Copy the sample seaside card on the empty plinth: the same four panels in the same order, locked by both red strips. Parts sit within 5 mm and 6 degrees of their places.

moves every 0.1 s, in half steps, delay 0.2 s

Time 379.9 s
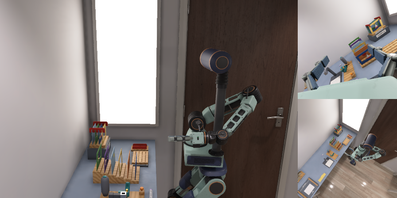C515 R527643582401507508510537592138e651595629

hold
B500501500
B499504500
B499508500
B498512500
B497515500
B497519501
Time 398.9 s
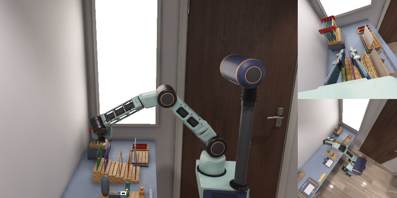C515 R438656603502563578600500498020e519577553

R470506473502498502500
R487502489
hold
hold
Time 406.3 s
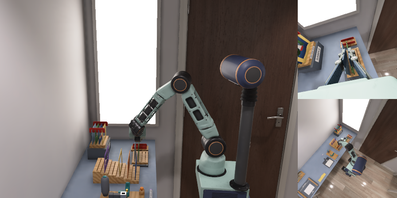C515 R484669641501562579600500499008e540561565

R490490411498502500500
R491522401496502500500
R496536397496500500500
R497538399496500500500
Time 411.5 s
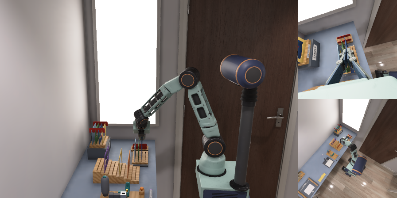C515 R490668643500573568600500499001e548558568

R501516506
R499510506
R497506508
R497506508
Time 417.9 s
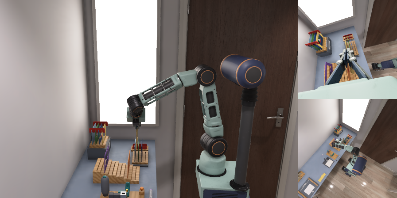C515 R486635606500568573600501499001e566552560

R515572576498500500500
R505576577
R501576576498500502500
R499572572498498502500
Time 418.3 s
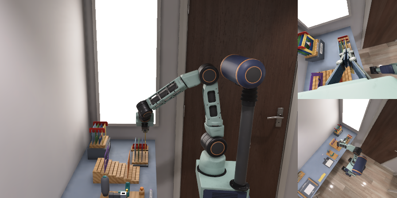C515 R495648621501569572600500498001e568552563

R500566568
R499550552498498500500
R499532534
R498514516
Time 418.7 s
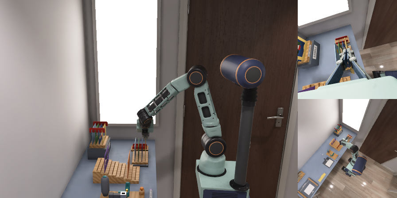C515 R495664638501570571600500498001e555555565

hold
hold
hold
R500510502500500502500
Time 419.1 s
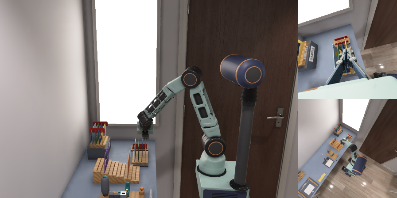C515 R495668642501571571600500499001e551557566

R501518506
R503516508
R501510506
R497506506
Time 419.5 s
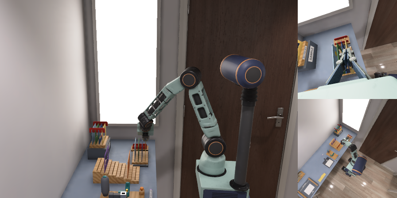C515 R496671643500571571600501499001e549557566

R495506508
R497506510
R501508508
R502512500504500500500
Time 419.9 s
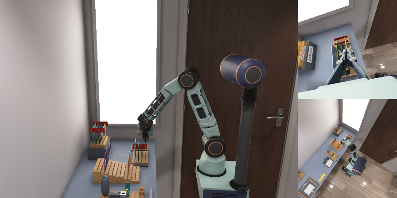C515 R495672645501571571600500499001e548558567

R501516492508500501500
R499516488510500499500
R499512488510500499500
R499506492
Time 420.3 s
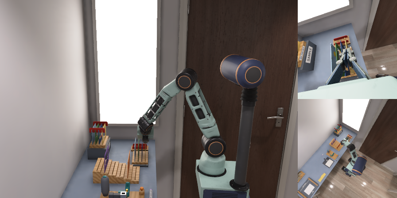C515 R495675644500568573600501499001e545559566

R500502496
hold
hold
hold
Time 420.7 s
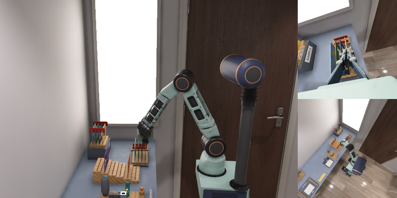C515 R495676643500565576600501499001e541561564

hold
hold
R500500500500500500510
R500500500500500500503
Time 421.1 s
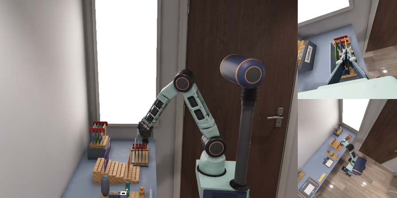C515 R495676643500565576600501499001e542560564

R500498500
R500482500
R500462502500498500500
R499438512500490502500
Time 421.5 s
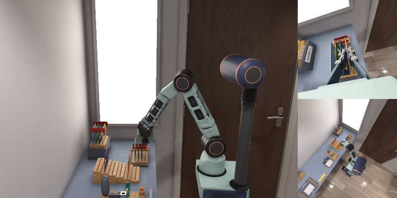C515 R495676643500565576600500499008e542560564

R496422522500478502500
R495422532498470502500
R494432540498466500500
R489448549498462500500
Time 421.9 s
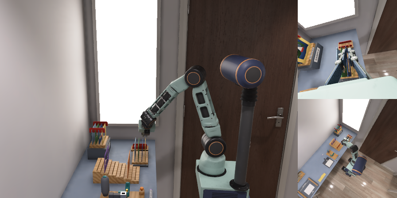C515 R495661646491565575599502510008e555555566

R489468557498462498516
R486484565500462498500
R486496567500462498500
R491504555500468498500
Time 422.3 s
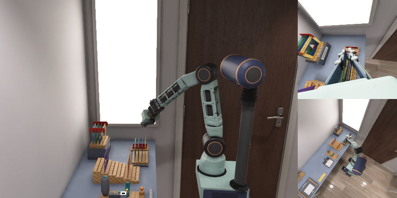C515 R492652658471567569593501538013e569552568

R494510544500474498500
R493514535500474498500e479508526
R493524533498470496500e479510536
R495534534498466496500
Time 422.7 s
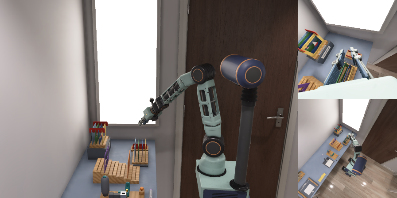C515 R490653669457567560581500558024e565553572

R493546528498464498500
R494550522498462500500
R497558514496462500500
R497562510496462500500e463534569
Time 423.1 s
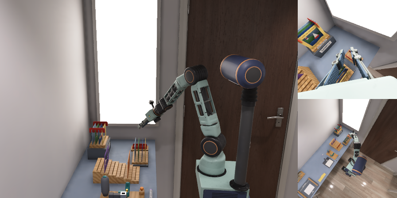C515 R488662675445570546564499577024e558556581

R497566506498462502500
R500568504498462504500
R498566504499464506500
R498562504501464506500
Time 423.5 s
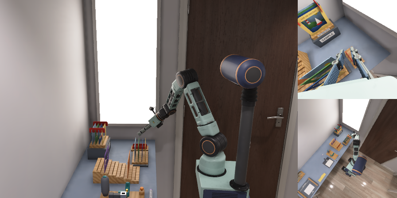C515 R488678678433570524535502594024e548567600

R500550504501464508500
R498536502503468510500
R500522500503476510500
R500512500503484508500
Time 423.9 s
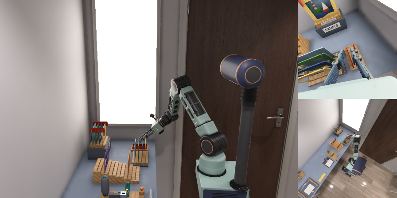C515 R488688678426566508512502599024e545576612

R500504500502492504500
hold
hold
R498510498
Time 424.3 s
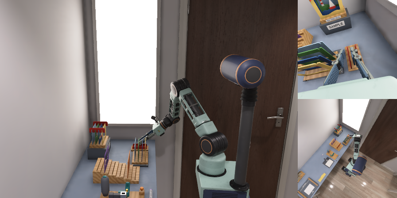C515 R488691678422562501501500600024e545581619

R496520498
R496528498
R500528498
R500526500
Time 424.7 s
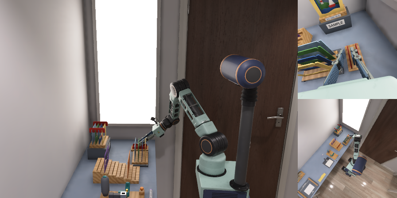C515 R487693678422562501501501600024e544583620

R500520500
R500512500
hold
hold
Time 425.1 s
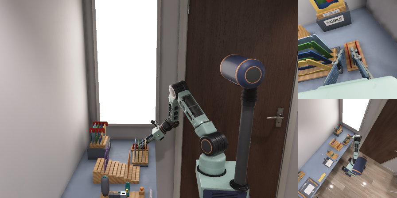C515 R487698678422562501501501600024e543586622

R500500500500500500476
hold
hold
hold
hold
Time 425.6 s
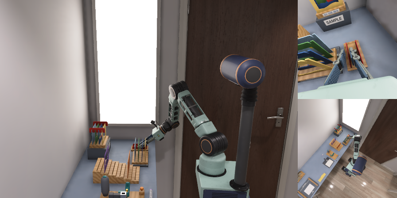C515 R487699678422562501502501600013e543586623

hold
R500498500
R500482500
R500462498
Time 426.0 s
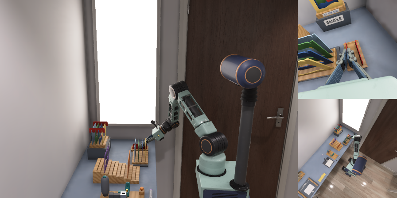C515 R487699678422562501502500600001e543586623

R500440496
R501422492
R501406486
R500398478
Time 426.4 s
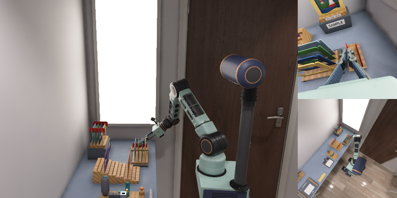C515 R487691677422562501502500600001e545581619

R500404462
R501416442
R504442420
R503466404
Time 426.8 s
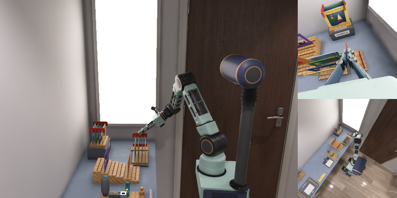C515 R487670672422563501502500600001e550568605

R502490398
R502504396500498500500
R501514400
R502516410
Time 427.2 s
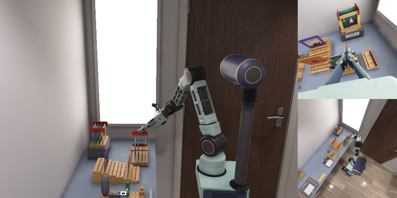C515 R488661652422562502502500600001e560558589

R503516430
R502514454
R500508480
hold
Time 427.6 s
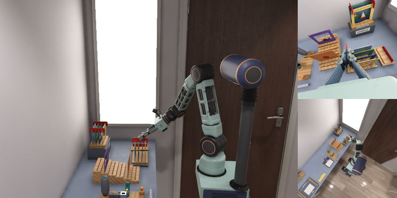C515 R489664633422562502502499600001e567554579

hold
R500500500
R500502500
R500508500
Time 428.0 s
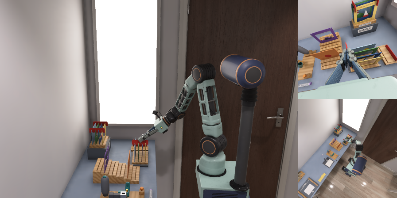C515 R489665630422562501501500600001e567554579

R502518500502500502500
R502522500
R500522500
R500520500
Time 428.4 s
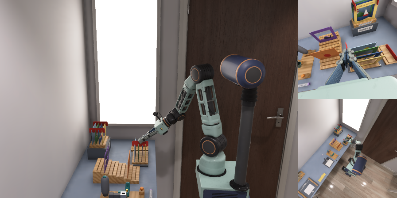C515 R489668630421562501501499600001e566554580

R500520500
R498518500
R498516500
hold
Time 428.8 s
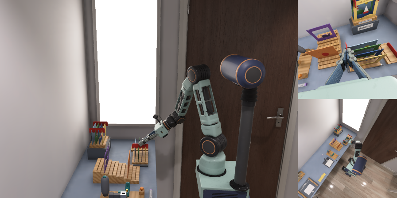C515 R489672630421562501501499600001e562556583

hold
hold
R500504500500500500510
R500504500500500500503
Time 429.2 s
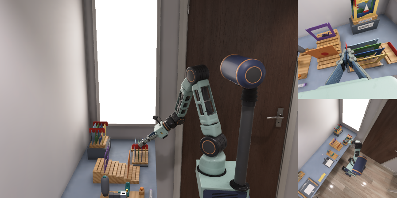C515 R489673630421562501501499600001e561556584

hold
R500484500
R500466504
R500450522
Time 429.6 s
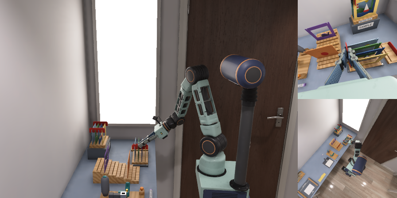C515 R489674630421562501501499600008e560557585

R500446544498500500516
R499456572
R497470592
R496486602
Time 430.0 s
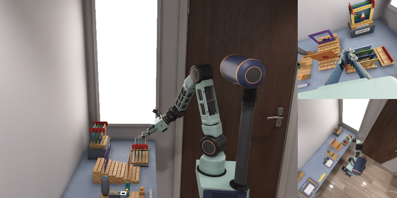C515 R489663637421562501501500600011e565555581

R498496602
R499508600
R499522598
R497542592
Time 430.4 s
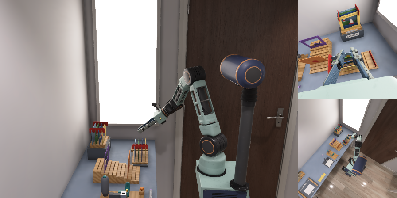C515 R488660659422562500501500600024e558559591

R498558580
R498574566
R499584554
R498584544
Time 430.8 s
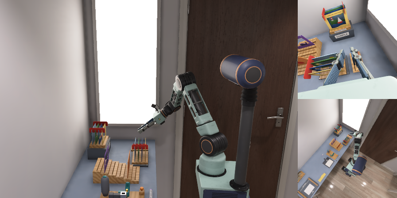C515 R488671678421562500501501600024e550570608

R499578536
R500560526500502502500
R500538518
R499518508502502500500
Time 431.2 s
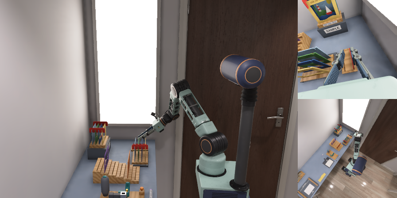C515 R487690688421561500501501600024e545586624

hold
hold
hold
R500512498
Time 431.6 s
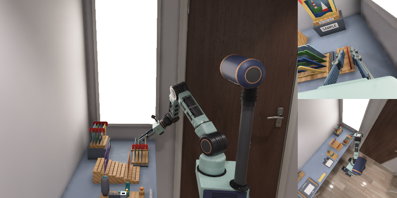C515 R487692689421561501502500600024e545588625

R501526494500500498500
R500532496
R500530498
R502518500
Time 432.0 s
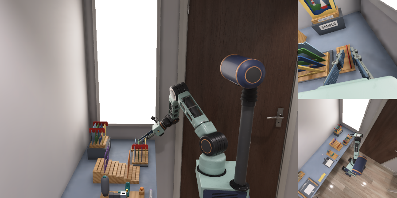C515 R487696688421562501502500600024e544590626

hold
hold
R500500500500500500476
hold
hold
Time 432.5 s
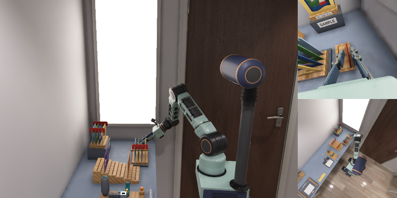C515 R487699688421562501502500600024e544591627

hold
hold
hold
R500498500
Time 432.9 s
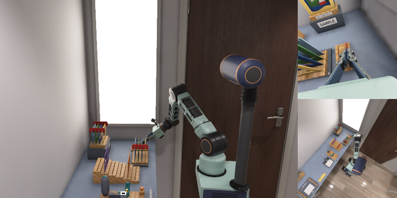C515 R487699688421562501502500600002e544591627

R500482500
R500464498
R501440490
R500422482
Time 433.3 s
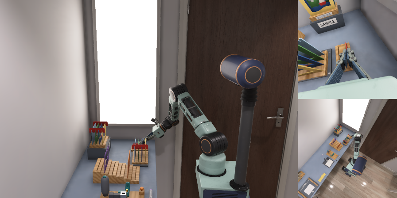C515 R487697688421562501502500600001e544590627

R501410472
R502404462
R505406452
R504416438
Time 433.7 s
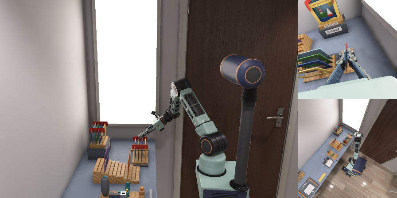C515 R488681684421562502502500600001e547579618

R505452424
R506486416
R502504432500498502500
R502506454
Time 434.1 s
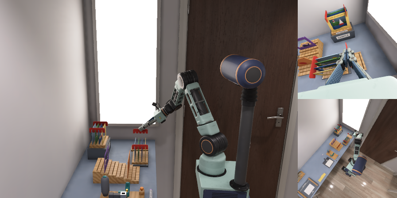C515 R489665671421562502502500600001e553566602

R502504478
hold
hold
hold
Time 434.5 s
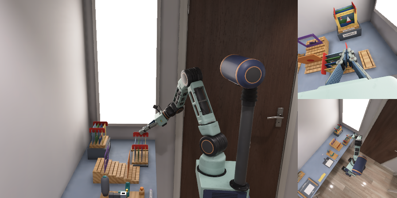C515 R490665660421561502502499600001e556562596

R500510502
R498520502
R498524502
R500524500
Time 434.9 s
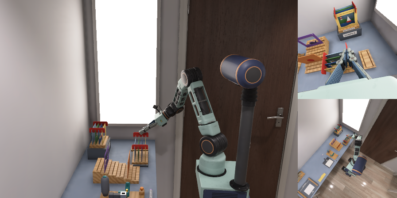C515 R490666660421561501501500600001e555562597

R500520500
R500518500
R502518500
R502516500
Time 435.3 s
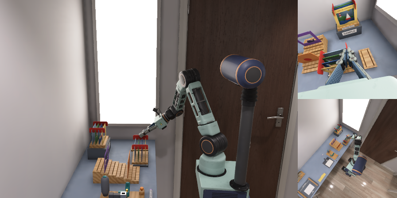C515 R489671660421561501501500600001e553564600

R500510500
hold
hold
R500506498500502500510
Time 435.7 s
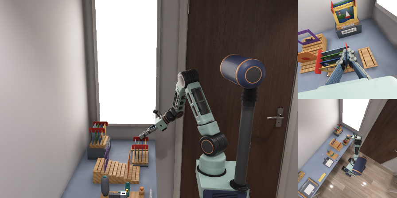C515 R490673660421561501501500600001e552565601

R500506498500502500503
R498496500500500500500
R498480502
R504464500500500500540
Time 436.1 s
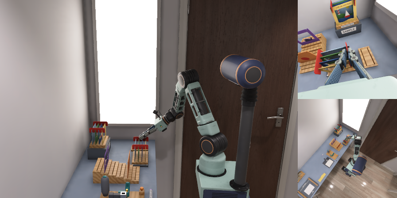C515 R490674660421561502502500600008e552565601

R514452499500500500540
R530446499500500500540
R552446499500500500540
R562450498500500500539
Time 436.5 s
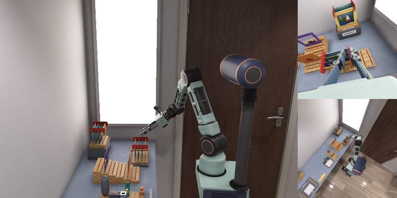C515 R492666660421561502502499600024e556562597

R560458498
R550468499
R536478499
R518488498
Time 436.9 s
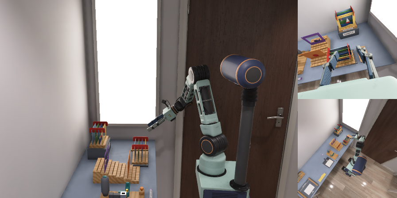C515 R506655660421561503502499600070e565557590

R506496499
hold
R500500502
hold
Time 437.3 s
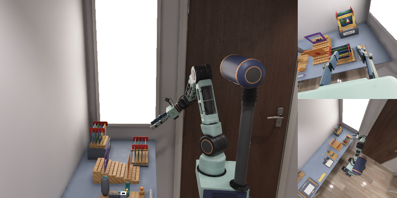C515 R508653660421561502502499600070e567556589

hold
hold
hold
hold
